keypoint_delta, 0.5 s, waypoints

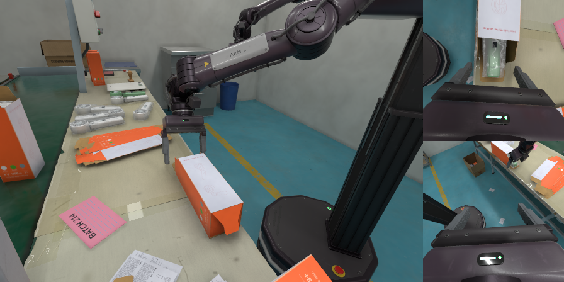R 128 147 932, -6 61 -79, -100 1 8, 110. L -60 335 516, 10 86 -50, -92 -11 -38, 96. Camera 365, 2 47 88, 100 -4 0

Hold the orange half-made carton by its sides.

R500500500500500500500500500 L503490495489499496509502504
